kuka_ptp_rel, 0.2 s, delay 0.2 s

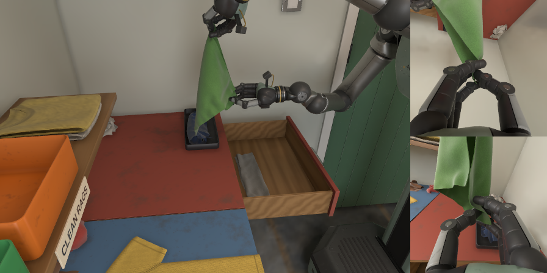R joints 14 19 -37 116 43 -39 75, 673 -167 1041, 100 -6 -7, -4 -96 27, 0, tips 0 -2 142, 23 -1 143, 0 13 148, -23 1 143. L joints 112 -11 -51 12 -76 -7 -49, 751 -125 1296, 43 -59 -68, 90 37 25, 0, tips 0 -1 141, 23 4 142, 0 -14 149, -23 4 143. Torso joints 726. Base. Camera 839 796 1511, -5 -84 -54, -100 8 -3

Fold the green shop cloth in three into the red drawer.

R: PTP_REL {A1 0.03, A2 -0.01, A3 0.00, A4 0.02, A5 0.01, A6 -0.05, A7 -0.04}
L: PTP_REL {A1 -2.39, A2 4.14, A3 -2.11, A4 9.81, A5 0.41, A6 1.02, A7 4.84}
